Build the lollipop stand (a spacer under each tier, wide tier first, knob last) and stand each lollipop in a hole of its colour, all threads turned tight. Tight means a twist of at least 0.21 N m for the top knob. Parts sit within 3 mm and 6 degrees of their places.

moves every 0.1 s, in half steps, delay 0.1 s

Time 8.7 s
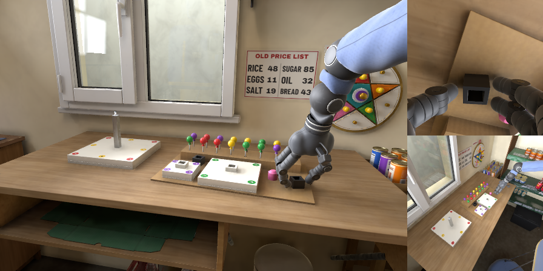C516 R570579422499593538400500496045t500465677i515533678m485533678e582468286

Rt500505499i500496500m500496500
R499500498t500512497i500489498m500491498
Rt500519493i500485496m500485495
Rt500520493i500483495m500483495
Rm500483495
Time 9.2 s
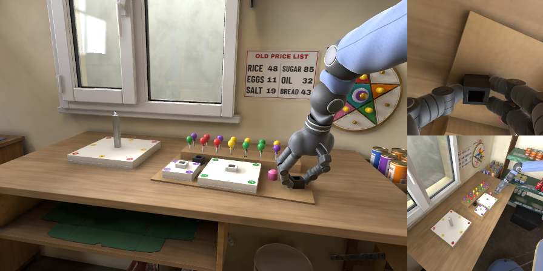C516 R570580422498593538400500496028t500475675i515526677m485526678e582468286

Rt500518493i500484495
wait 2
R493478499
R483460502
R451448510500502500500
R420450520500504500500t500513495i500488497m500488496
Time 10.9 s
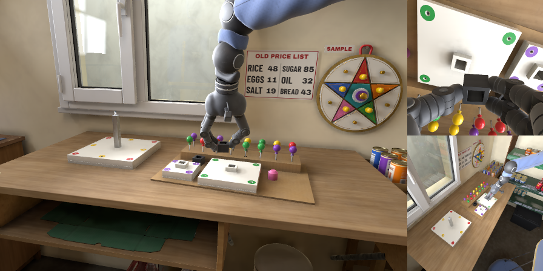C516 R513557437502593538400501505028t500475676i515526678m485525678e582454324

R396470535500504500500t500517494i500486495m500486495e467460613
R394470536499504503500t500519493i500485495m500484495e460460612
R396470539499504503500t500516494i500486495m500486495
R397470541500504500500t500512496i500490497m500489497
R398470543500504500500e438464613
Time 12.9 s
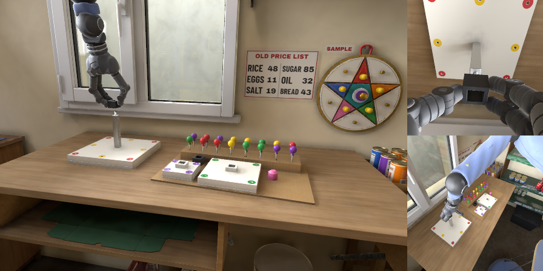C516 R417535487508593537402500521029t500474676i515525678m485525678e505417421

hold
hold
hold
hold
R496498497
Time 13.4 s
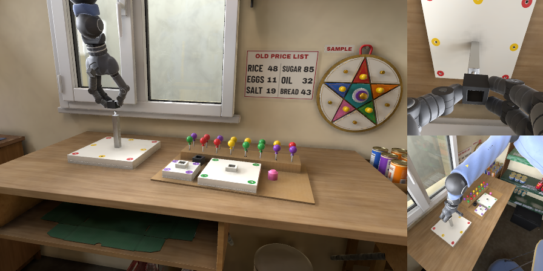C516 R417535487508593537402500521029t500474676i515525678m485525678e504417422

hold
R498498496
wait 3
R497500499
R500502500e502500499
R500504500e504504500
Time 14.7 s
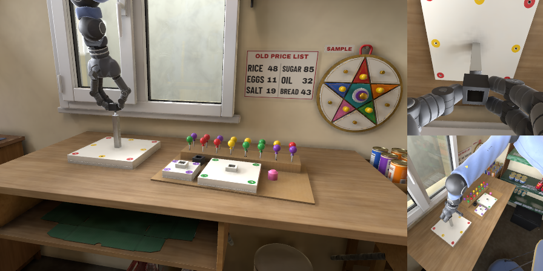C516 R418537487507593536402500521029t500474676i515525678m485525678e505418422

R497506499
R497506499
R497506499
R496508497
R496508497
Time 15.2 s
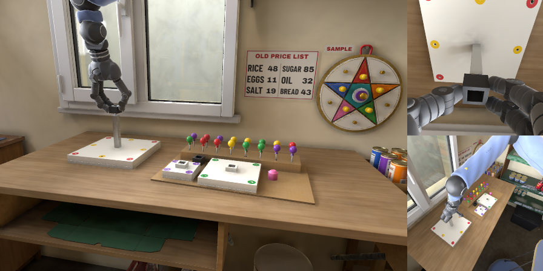C516 R418540488508593536402500521029t500474676i515525678m485525678e505420422

R498506496
R499506498
R497508499
R496508497
R498508496t500514495i500489496m500488496
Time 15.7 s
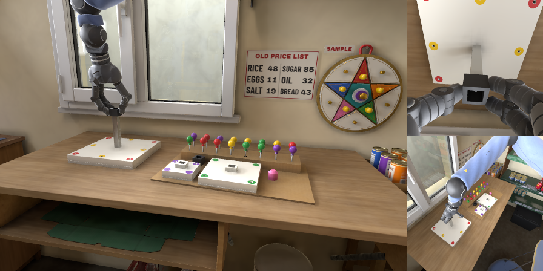C516 R418542488507593536402500521029t500474676i515525678m485525678e505422423

R499504498t500513496i500490497m500489497
hold
R497498499
hold
hold
R498520496
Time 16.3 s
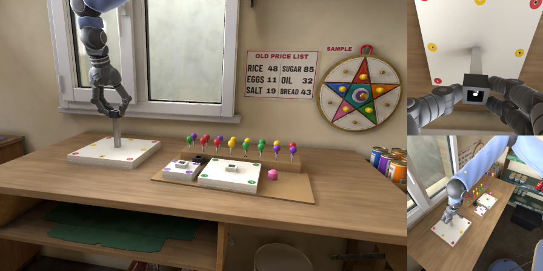C516 R418544487507593536402500521029t500474676i515525677m485525678e505423423

R498544496e498528510
R497560499t500514495i500489497m500488496
R497564499t500516494i500487496m500487495
R499566498t500513496i500489497m500489496
R498566496e499550514
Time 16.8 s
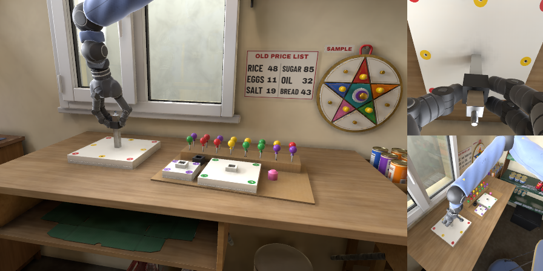C516 R418556488508593536402500521029t500474676i515525678m485525678e504430426

R498564496e499546512
R498558496t500514495e498542510
R499542498t500516494i500487496m500487496e499534507
R499526498t500513496i500490497m500489497e500522504
R498510496t500504499i500496499m500496499
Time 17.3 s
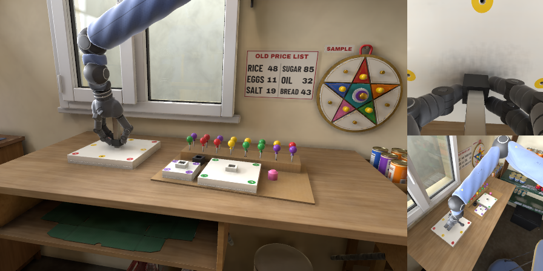C516 R418572488507593536402500521029t500474676i515526678m485525677e503441429

Rt500499500i500501500m500501500
Rt500498500i500502500m500502500
Rt500497500i500503500m500503500
Rt500497500i500503500
R497498499m500502500
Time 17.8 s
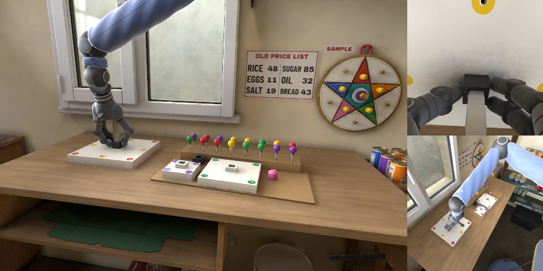C516 R418573487507593536402500521033t500472676i515527677m485528678e503442430

Ri500503501
R497494499t500496500i500506501m500503500
R496476497t500496500i500507501m500504500
R497458490
R498462458t500498500i500501500
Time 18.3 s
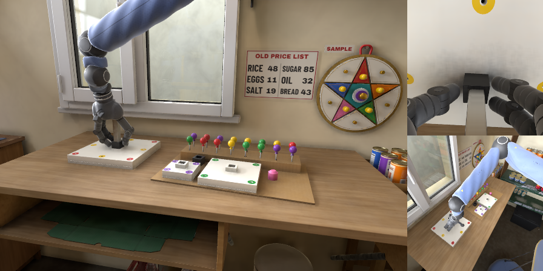C516 R418572487507593536402500521042t500467676i515533678m485531678e503441429

R505482425e522486486
R538494418497500499500e547490473
R575496433496500500500e578492454
R597494448490502503500
R603492459486504503500
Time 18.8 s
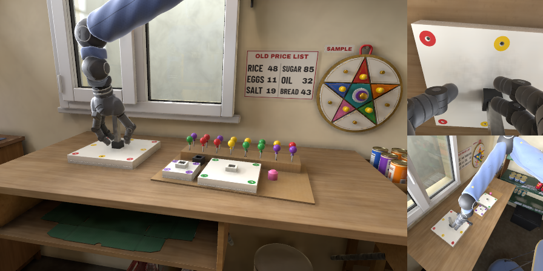C516 R426567472507593535402500521046t500465676i515534678m485533678e513436423

R606492464483504502500
R605492467483502502500e591498424
R603490468483502502500e587496422
R603490468484504504500e582502420
R606490469484504504500e577504418
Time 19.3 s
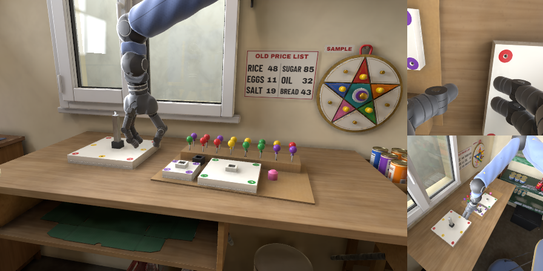C516 R455565462505597522403500523046t500465676i515534678m485533678e539435403

R606490469485502501500e570502419
R605490467487502500500e562506424
R604490465488504502500e560508421
R603490463489502501500e558508417
R602492462491502500500e553510417
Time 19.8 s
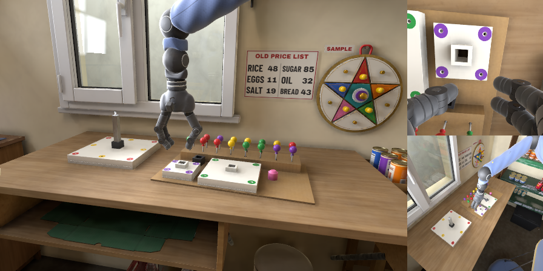C516 R484564453502600510403499526046t500465676i515534678m485533678e557436381

R603492459493502499500e549512417
R602490457494502501500e545510415
R599492456494502501500e540510418
R592496460493502499500
R570506470495500498500
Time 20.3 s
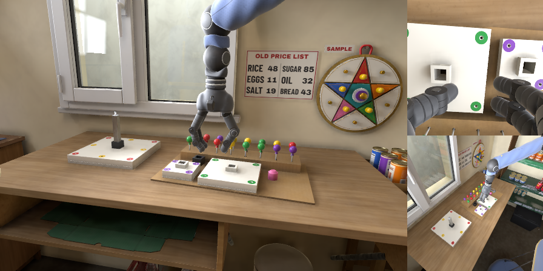C516 R511562442500600503404499527046t500465676i515534678m485533678e570438357

R543514479
R519508490497500499500
R504500495
hold
hold
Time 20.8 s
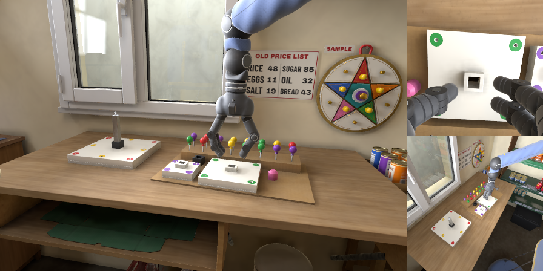C516 R523564437499600500404499527046t500465676i515534678m485533678e574441350

hold
hold
R497496499
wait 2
R500512500
R503530501
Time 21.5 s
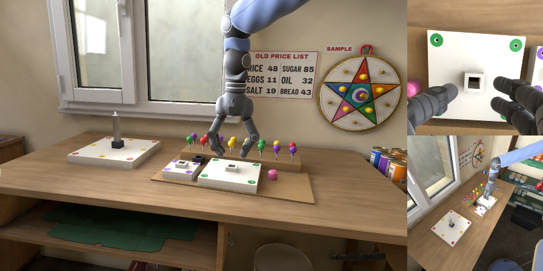C516 R523564437500600500404500527046t500465676i515534678m485533678e574441350

R501540502
R498538501
R497532499
R499522498502500499500
R498510496
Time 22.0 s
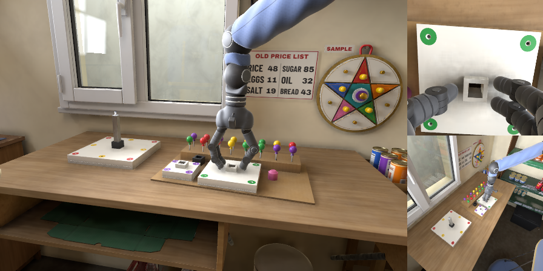C516 R523575437500600500404500527046t500465676i515534678m485533678e573445352

hold
hold
R497498499
R497492499t500504500i500496500m500497500
Rt500511500i500488500m500489500
R496492497t500507498i500495499m500495499
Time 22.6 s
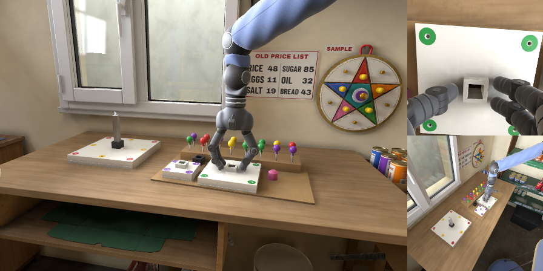C516 R523575437500600500404500527042t500467676i515532678m485532678e574446352

Rt500515496i500489497m500488497
Rt500502500i500498500m500499500
Rt500509499i500492499m500493499
Rt500515495i500486497m500487497
Rt500520493i500483495m500484495
Rt500520492i500483494m500483495
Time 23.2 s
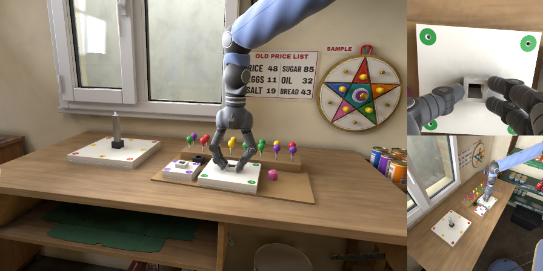C516 R523574437500600500404500527028t500475676i515525678m485525678e574446352

Rm500484495
hold
Ri500484495
hold
R497494499
R497478499
R492456502
R472438511
R448428521500498500500
R428430534
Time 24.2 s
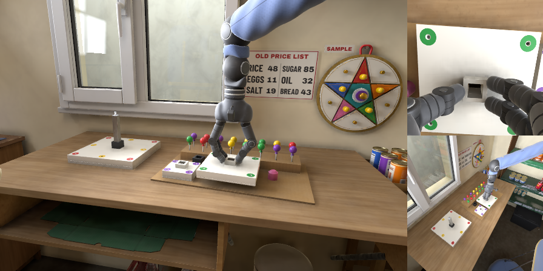C516 R521567438500600500404500527027t500475676i515525678m485524678e573443352

R416440538e463466567
R411450541e459464572
R411454541500498500500t500519493i500485495m500486495e456468571
R409456542e453474573
R408458540500498500500e452476571
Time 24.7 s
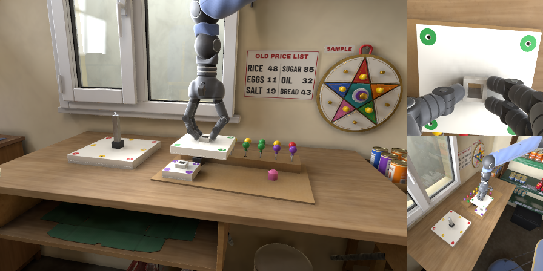C516 R500553449501600500403500526027t500475676i515525678m485525678e564433369

R406462541e449478570
R406462541501498502500e447480567
R407462543e443482567
R407460543501498502500e434460563
R406462541e422446562
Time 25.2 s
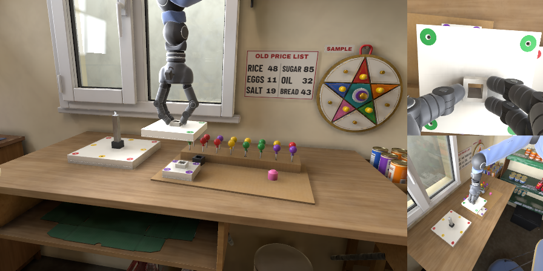C516 R476543460500600500403500524027t500475676i515525678m485525678e549426388

R408460540500498500500e425454558
R408460540e430474556
R409462542e433486554
R409462542501498502500e430484551
R407464543e427486550
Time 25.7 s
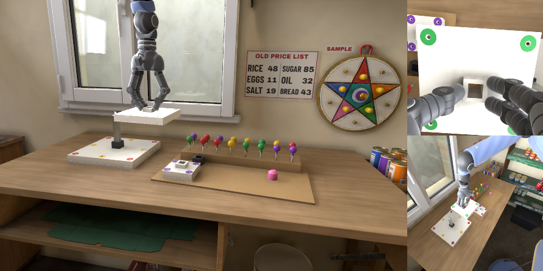C516 R451534472501600500403501523027t500475676i515525678m485525678e528415404

R404466542e424490549
R404472542500498500500e422492549
R406480541e420498550
R412492538e424504545
R439512526
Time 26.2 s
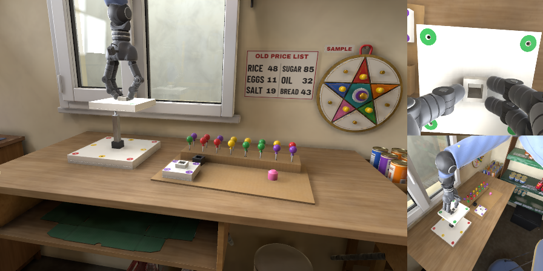C516 R427527484500600499402500522027t500475676i515525678m485525678e507411417

R468524512503498501500
R490516503
hold
R498496496t500513495i500488496m500488497
R496500497t500486506i500509504m500509504
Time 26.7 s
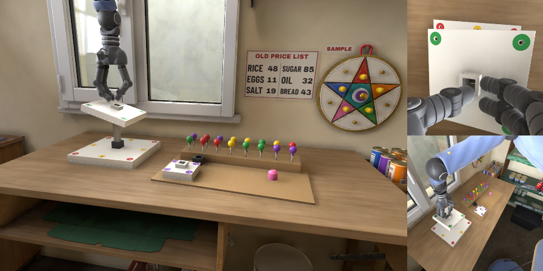C516 R418531488500600500402500521000t500490670i515513674m485514674e500414422

Rm500511505
hold
hold
R503500496502500508500t500497501i500503501m500503501
R509502495506500515500t500489500i500511500m500510500
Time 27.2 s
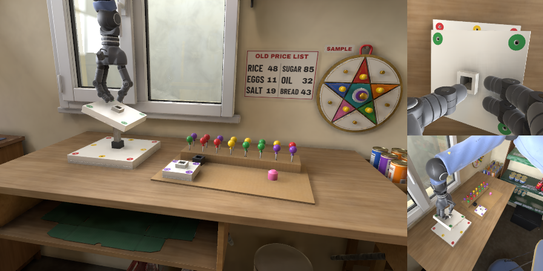C516 R418531488500600500402500521022t500477676i515521678m485522678e500414422

R517506493508500523500t500488500i500512500m500511500
R520506491509500529500
R522508490511500533500m500505500
R520508491511500533500
R515504494508500528500
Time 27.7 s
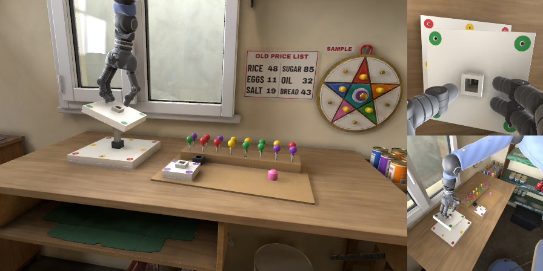C516 R422533487479597507405478520045t500465676i515533678m485533678e522424413

R509502495505500518500e555534466
R501500497503500510500e528514480
hold
hold
hold
